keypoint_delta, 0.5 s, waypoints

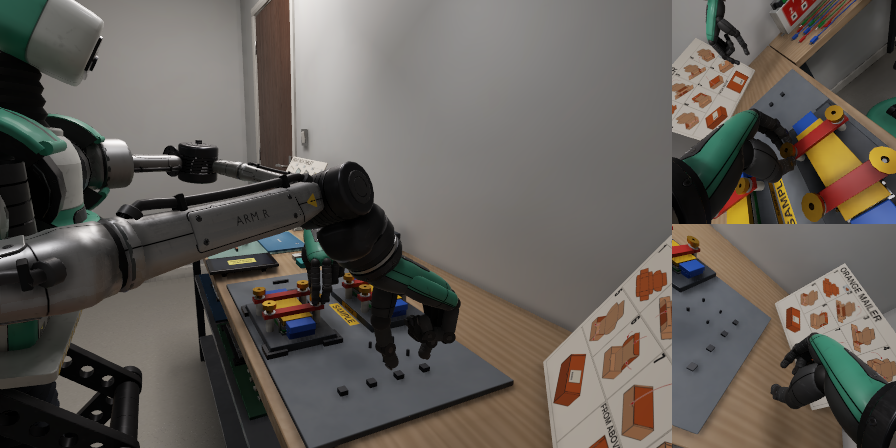R 86 255 425, 1 100 1, 91 -2 41, 17, tips 15 24 124, 15 69 126, 6 44 74, -10 40 66, -21 39 60. L -36 320 739, 0 100 -2, -32 2 95, 16, tips 16 -30 124, 23 -63 125, 6 -60 125, -10 -43 56, -22 -42 51. Base. Camera 400, 0 23 97, 100 -1 0

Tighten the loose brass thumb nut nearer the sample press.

R499500499497499499505499503t500500500i501499500m500500500r500500500l501500499 L499499498518501487479501516t502470487i498517494m500513494r500500500l500500500 B500500500
